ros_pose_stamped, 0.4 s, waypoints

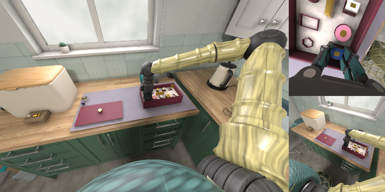R 617 -235 82, 0 0 -100, -99 14 0, 33. Base. Head -20 42. Camera 128 -30 583, 70 -26 -67, -35 -94 0
pose: {position: {x: 0.6166, y: -0.2348, z: 0.0822}, orientation: {x: 0.656, y: -0.754, z: 0.002, w: 0.000}}
gripper: {position: 0.0327}
base: {forward: 0.0000, left: 0.0000, turn_left: 0.000}
head: {pan: -0.354, tilt: 0.736}

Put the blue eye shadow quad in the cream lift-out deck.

pose: {position: {x: 0.6168, y: -0.2354, z: 0.0819}, orientation: {x: 0.656, y: -0.754, z: 0.002, w: 0.001}}
gripper: {position: 0.0480}
base: {forward: 0.0000, left: 0.0001, turn_left: 0.000}
